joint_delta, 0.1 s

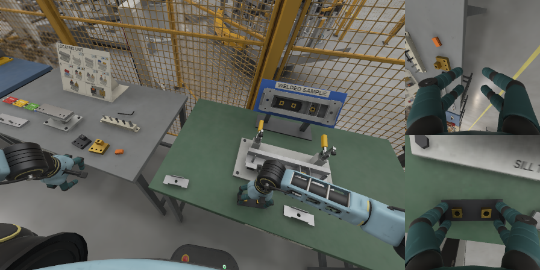R joints 43 46 -80 110 -129 78 -26, 362 -158 846, 0 0 -100, 1 -100 0, 82, tips 19 -50 132, 19 48 132, -19 48 132, -19 -49 132. L joints 27 120 -67 133 -128 43 -134, 302 501 990, 27 30 -92, -96 4 -27, 32, tips 19 24 131, 19 -24 131, -19 -24 131, -19 24 131. Torso joints 810. Base. Camera 128 13 1505, 62 10 -77, 15 -99 0

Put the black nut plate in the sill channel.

R522518520537530535506530t500487497i500519495m500519495r500484496 L500501499500499499500500i500500500m500501499r500500499 B500500500
